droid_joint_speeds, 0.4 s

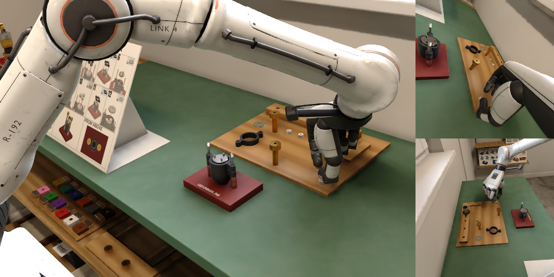R joints 32 35 82 21 75 -121, 660 -210 34, 0 1 -100, 67 75 1, 7, tips 25 46 155, 25 87 157, 9 61 105, -14 57 94, -30 56 85. Torso joints 391. Base. Camera -20 -633 566, 58 65 -49, 71 -70 -8

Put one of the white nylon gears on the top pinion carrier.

[0.00, 0.07, 0.03, 0.06, -0.08, -0.07, 0.95, 0.000, 0.000, 0.000, 0.000, 0.000, 0.000, 0.000, 0.000, 0.000, 0.000, 0.000, 0.000, 0.000, 0.000, 0.000, 0.000, 0.000, 0.000, 0.000]
